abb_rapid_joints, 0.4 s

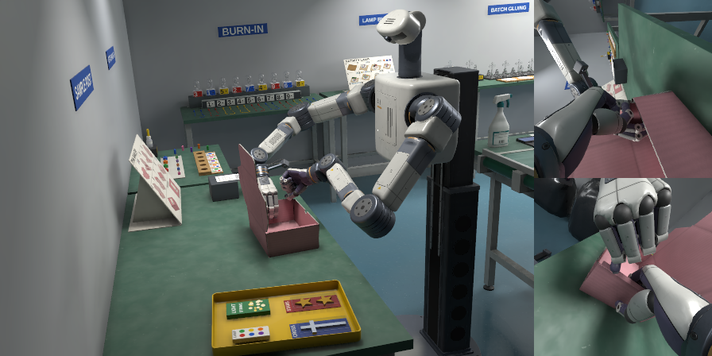R joints 65 48 -89 89 125 -47 -76, 503 -120 836, -1 24 -97, -3 97 24, 11, tips 15 36 122, 20 61 124, 4 63 124, -13 64 121, -28 65 109. L joints 44 18 -81 116 -5 -61 -5, 471 -110 902, 82 1 -58, -6 100 -6, 0, tips 36 -65 102, 20 -42 63, 5 -40 64, -10 -37 59, -22 -37 54. Torso joints 702. Base. Camera 815 1592 1544, -16 -94 -31, -98 19 -7
T_ROB_R: MoveAbsJ [65.4,47.9,-89.1,89.3,125.3,-47.0,-76.5], vmax, fine, tool0;
T_ROB_R: g_MoveTo 10.8;
T_ROB_R: Set_thumb [15.1,36.3,122.1];
T_ROB_R: Set_index [20.1,61.5,123.9];
T_ROB_R: Set_middle [3.7,62.8,124.1];
T_ROB_R: Set_ring [-12.8,64.2,120.7];
T_ROB_R: Set_little [-27.9,64.8,109.2];
T_ROB_L: MoveAbsJ [44.2,17.7,-81.1,116.2,-4.7,-60.8,-5.1], vmax, fine, tool0;
T_ROB_L: g_MoveTo 0.0;
T_ROB_L: Set_thumb [35.6,-64.7,102.4];
T_ROB_L: Set_index [20.4,-41.9,63.4];
T_ROB_L: Set_middle [5.3,-39.8,63.9];
T_ROB_L: Set_ring [-9.6,-37.4,59.0];
T_ROB_L: Set_little [-21.7,-37.3,54.5];
Set_torso [701.7];
Set_base [0.0,0.0,0.0];

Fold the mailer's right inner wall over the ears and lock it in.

T_ROB_R: MoveAbsJ [65.4,47.8,-89.0,89.3,125.5,-46.8,-76.4], vmax, fine, tool0;
T_ROB_R: g_MoveTo 0.0;
T_ROB_R: Set_thumb [18.3,58.2,112.4];
T_ROB_R: Set_index [19.9,49.3,119.5];
T_ROB_R: Set_middle [3.9,57.7,122.1];
T_ROB_R: Set_ring [-12.6,62.8,120.2];
T_ROB_R: Set_little [-27.5,60.4,108.5];
T_ROB_L: MoveAbsJ [43.7,18.0,-81.6,115.7,-5.4,-60.3,-5.1], vmax, fine, tool0;
T_ROB_L: Set_thumb [36.2,-62.3,104.2];
T_ROB_L: Set_index [20.4,-41.7,63.3];
T_ROB_L: Set_middle [5.4,-39.8,63.8];
T_ROB_L: Set_ring [-9.6,-37.5,58.9];
T_ROB_L: Set_little [-21.5,-37.5,54.9];
Set_base [0.0,0.1,0.0];
